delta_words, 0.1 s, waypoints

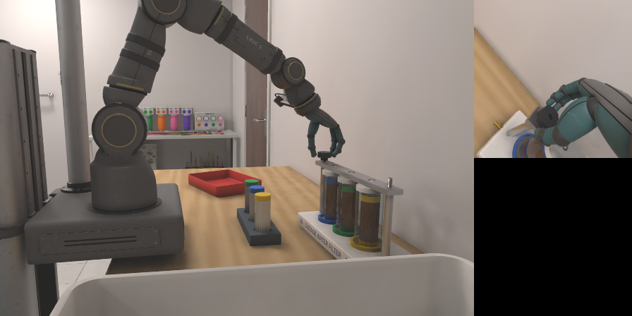R 214 139 944, -1 100 0, 97 1 25, 38, tips 12 14 104, 20 64 106, 5 65 106. Base. Camera 328, 0 16 99, 100 0 0

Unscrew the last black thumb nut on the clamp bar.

R right 3 up 1 near 1 cw 36 open 1t500500500i500500500m500500500 B500500500
